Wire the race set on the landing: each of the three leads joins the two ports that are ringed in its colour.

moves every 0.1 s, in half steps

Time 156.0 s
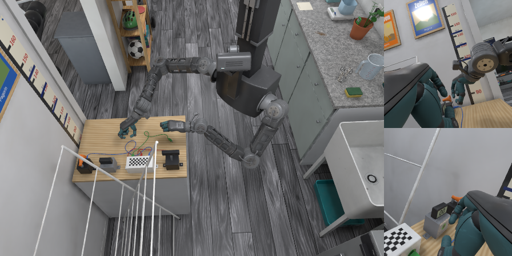C557 R397838460490588453412470464013t517527606i518567608m507543574r490540566e444810581 L452824471430568522572566524011t518472606i517434608m506457574r490460566e576852430

L495592561539488438500e440436460
L506594539530476436500e440432463
L514594517522468440500e445430467
L518584494514462446500e451430472
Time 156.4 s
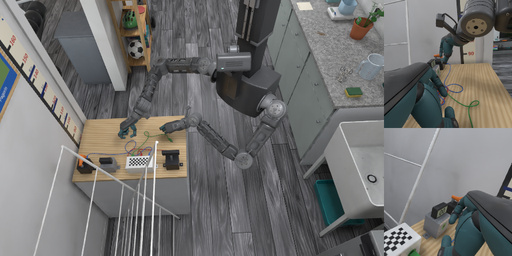C557 R397838460490588453412470464013t517527606i518567608m507543574r490540566e444810581 L454844480459586531585524546011t518472606i517434608m506457574r490460566e564839423

L523572475507458454500e460434477
L524558465500458463500e466442482
L520542464496464473500e473454488
L513526472496474483500e481468492
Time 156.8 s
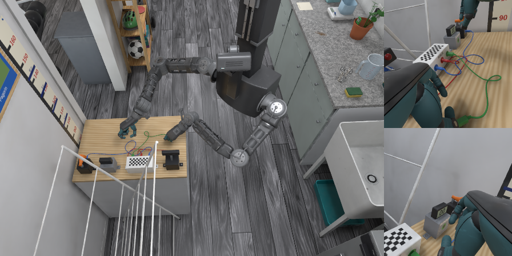C557 R397838460490588453412470464013t517527606i518567608m507543574r490540566e444810581 L459857473474594523572502570011t518472606i517434608m506457574r490460566e558828419

L507512485498486490500e490482497
L502504494e496492499
hold
hold
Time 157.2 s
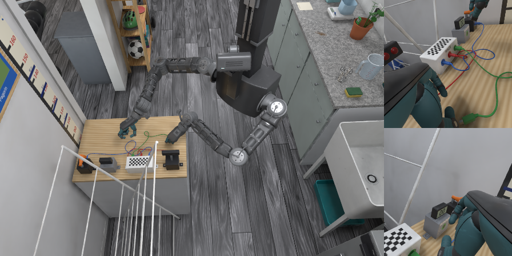C557 R397838460490588453412470464013t517527606i518567608m507543574r490540566e444810581 L460859471477595521567500574011t518472606i517434608m506457574r490460566e556825418

hold
L499510504
L497524510497500500500
L496544520
L494554526497500500500
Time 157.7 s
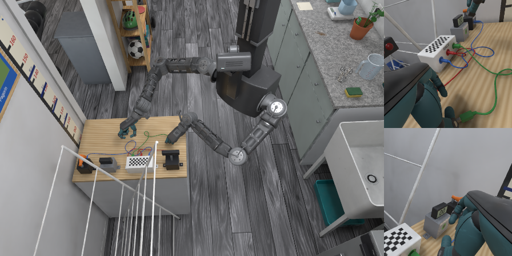C557 R397838460490588453412470464013t517527606i518567608m507543574r490540566e444810581 L459863473477595520567501574011t518472606i517434608m506457574r490460566e556827420

L494558523
L494552516497500503500e497516516
L499544507
L500532503
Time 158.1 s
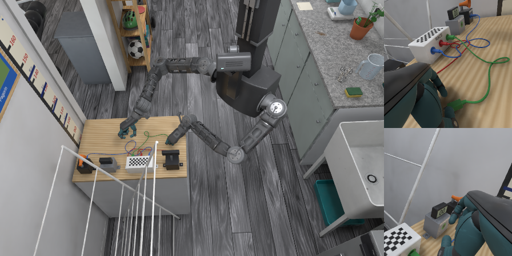C557 R397838460490588453412471464013t517527606i518567608m507543574r490540566e444810581 L458874476475595518567503574011t518472606i517434608m506457574r490460566e555831424

L500522500
L500512500
L500506500
hold
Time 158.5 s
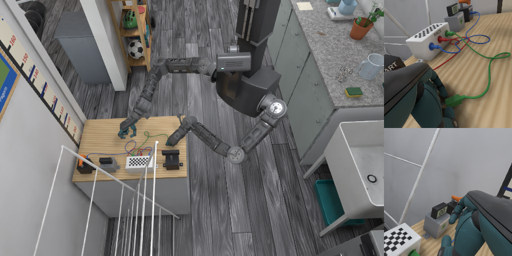C557 R397838460490588453412470464013t517527606i518567608m507543574r490540566e444810581 L458877476475595518567503574011t518472606i517434608m506457574r490460566e556832424

hold
hold
Lt500495500i501505500
hold
Li501505500
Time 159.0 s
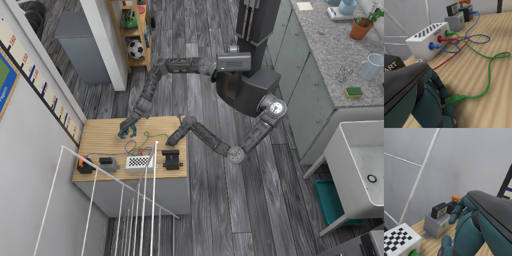C557 R397838460490588453412470464013t517527606i518567608m507543574r490540566e444810581 L458877476475595518567503574005t518468606i518439608m506457574r490460566e556832425

Lt500498500i500505500
Li500505500
Lt500498500i500505500
Lt500499498i500503498
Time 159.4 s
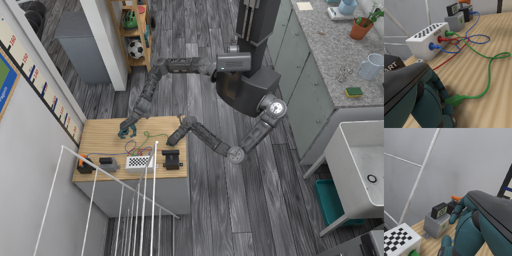C557 R397838460490588453412470464013t517527606i518567608m507543574r490540566e444810581 L458877476475595518567503574002t518467607i518443609m506457574r490460566e556832424

L500500500t501491495i502509494m500500498r500500498
Lt502484491i503514490m500500497r500500497
Lt502483490i503516489m500500497r500500497
Lt502481490i503518489m500500497r500500497
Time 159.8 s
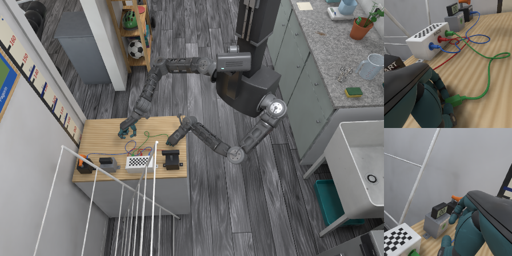C557 R397838460490588453412470464013t517527606i518567608m507543574r490540566e444810581 L458877476475595518567503574001t518466606i520443608m506457571r490460562e556832424

Li503518488m500500497r500500497
Lm500500497
Lm500500497r500499497
hold
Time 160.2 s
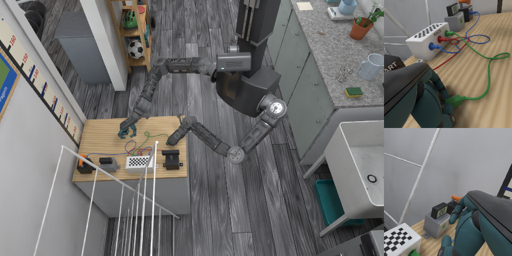C557 R397838460490588453412470464013t517527606i518567608m507543574r490540566e444810581 L458877476475595518567503574001t517466606i519443608m506457567r490459559e556832425

Lt503481489m500500497r500499497
hold
hold
R503500503502500494500t500497500i499502500 L500492500m500499498r500499499
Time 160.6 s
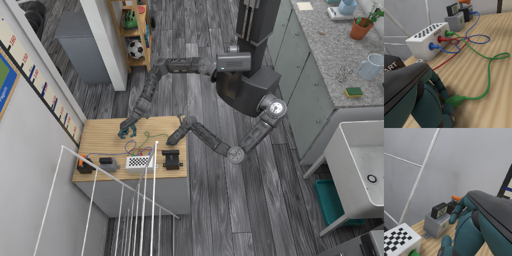C557 R397838460490588453411471464013t517527606i518567608m507543574r490540566e444810581 L458877476475595518567503574001t517466606i519443608m506457564r490458556e556832424

R506498508509502486500 L500482500
R510496513515504476500t500498500 L498464499
R515494520520506464500 L498450499500502500500
R519494524523508454500 L491440498497506503500e489472488
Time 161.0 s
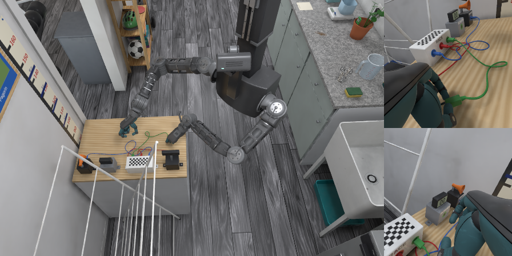C557 R401838464507592463407493465017t517524606i517569608m507543574r490540566e443809579 L458869476475595518568503574001t518466606i519443608m506456563r490457556e555830424

R521494528527508449500 L480440496494510510500e487468487
R524496528529508446500 L460442495488520521500e492468485
R525496529528508445500 L447448492483528530500e497472482
R524498531526508444500 L434456489478536539500e501474480
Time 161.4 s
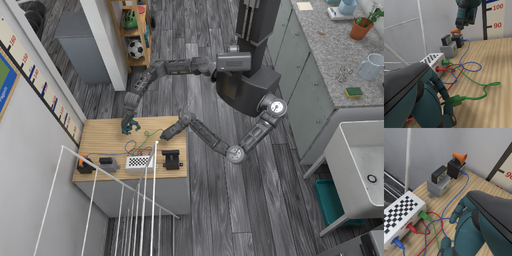C557 R406837470540589478410534473017t517524606i517569608m507543574r490540566e441807572 L449858475463592514576521561001t518466606i519443608m506456563r490457556e553824421

R523500532525508445500 L423460485477540546500e503480481
R521500528524506450500 L418462486476542548500e504484485
R519500524519506456500 L419462484476542548500e501490493
R514500517514504468500 L425464487477540546500e498496499
